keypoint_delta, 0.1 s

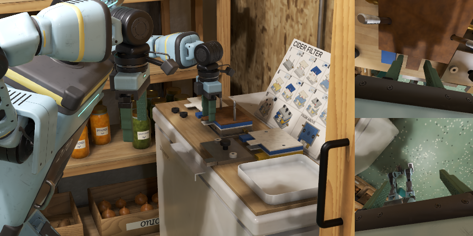R -100 446 1144, 0 100 0, -17 0 -99, 110. L 83 676 1809, -1 100 0, 32 0 -95, 46. Base. Camera 748, -1 35 94, 100 3 0

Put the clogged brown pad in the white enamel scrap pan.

R500500500 L500502500500501501500501501 B500500500
